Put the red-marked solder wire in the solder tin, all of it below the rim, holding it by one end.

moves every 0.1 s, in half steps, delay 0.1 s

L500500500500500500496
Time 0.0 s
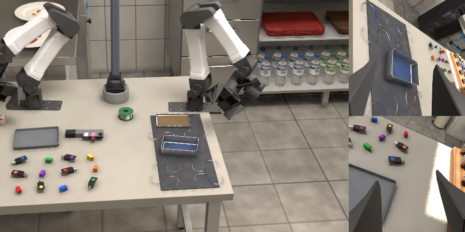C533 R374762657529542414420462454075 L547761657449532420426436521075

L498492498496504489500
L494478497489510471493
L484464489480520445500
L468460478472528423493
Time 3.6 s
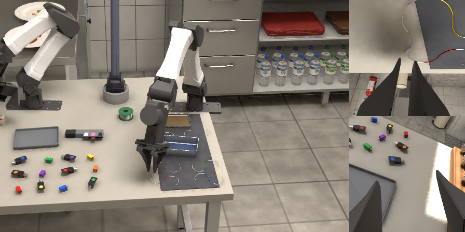C533 R374762657529542414420462454075 L493790608484587453593497462017

L500528488498502498500
L501524494
L501522496
L500520498500500498483
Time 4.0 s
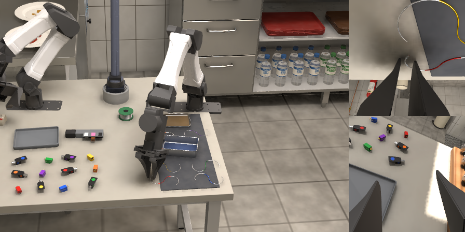C533 R374762657529542414420462454075 L493793607484587453592497462017

hold
hold
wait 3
L509478498
L511438496
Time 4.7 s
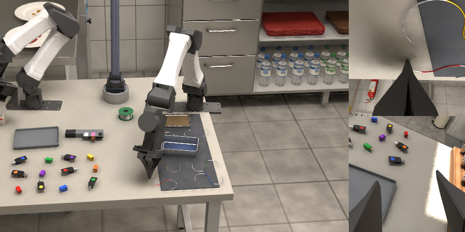C533 R374762657529542414420462454075 L492793606483587453592497462000

L524404492498500498500
L537392485
L552406483
L558424484
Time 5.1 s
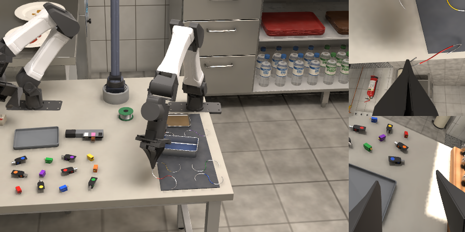C533 R374762657529542414420462454075 L497777605484586452592496462000

L551436489500492498500
L538438491500480500500
L528442493500470500500
L522450494500468500500
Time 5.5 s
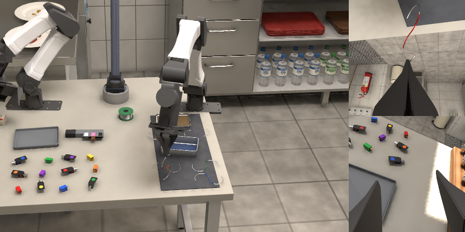C533 R374762657529542414420462454075 L505766602488586451595496469000

L513470496502478500500
L506488501
L504498503502496500500
hold
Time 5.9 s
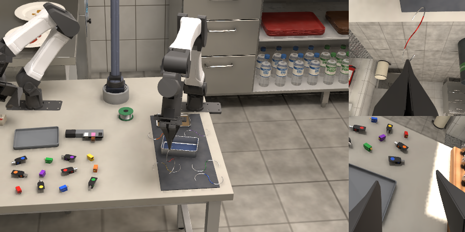C533 R374762657529542414420462454075 L507760601494586450598496481000

hold
hold
hold
L514498535500492500500
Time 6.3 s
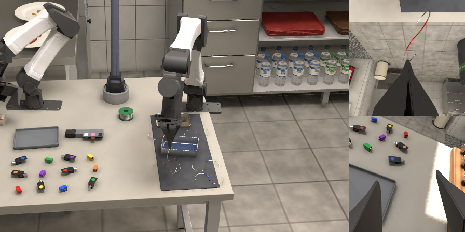C533 R374762657529542414420462454075 L507760601494586450598496481000

L527494570500488500500
L538494599500484500500
L541498605498482500500
L541500607498480500500
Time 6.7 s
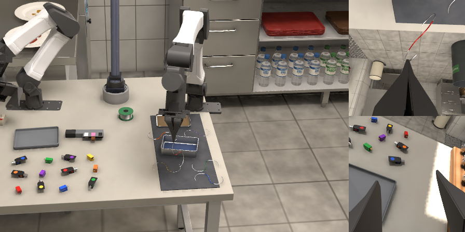C533 R374762657529542414420462454075 L513759617498587450599496489000

L539498605498480500500
L538500603498482500500
L535508594498484500500
L527526570498488500500
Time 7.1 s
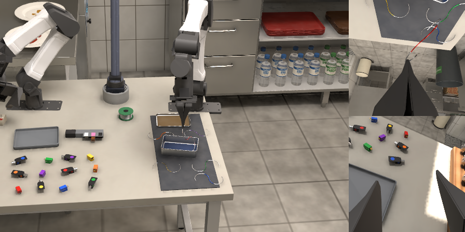C533 R374762657529542414420462454075 L520760636504586449600496500000

L517546542498492500500
L501556518
L486556510
L470548509
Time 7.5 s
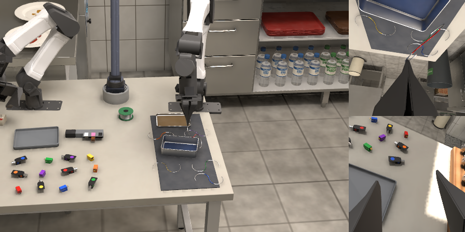C533 R374762657529542414420462454075 L521769642505586449600496503000

L455542512
L451546513500498500500
L453550512
L462554509
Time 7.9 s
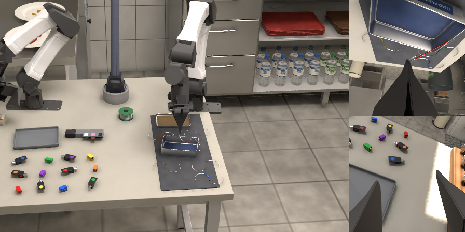C533 R374762657529542414420462454075 L513776644505586449600496504000

L475552505
L485552505
L491552504
L495546503
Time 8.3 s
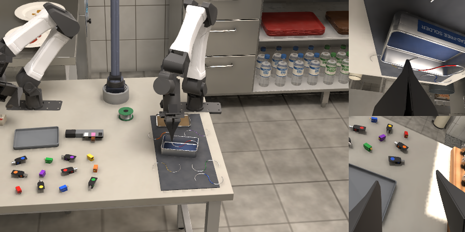C533 R374762657529542414420462454075 L509786645505586449600496504000

L498538502
L500524502
hold
hold
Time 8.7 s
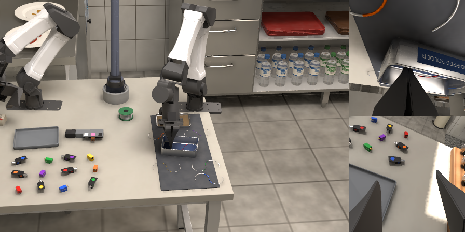C533 R374762657529542414420462454075 L508792646506586449600496504000

L500506500500498500513
hold
L500506502
L497506504502500502500
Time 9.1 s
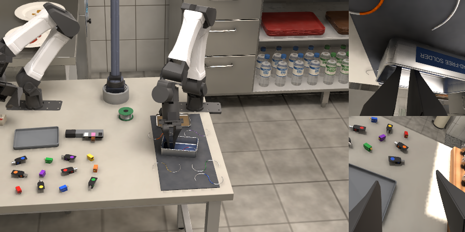C533 R374762657529542414420462454075 L509792645507585448600495504013

L497502504
L497484506
L494462509500500502500
L493436513
L492418519498500502527
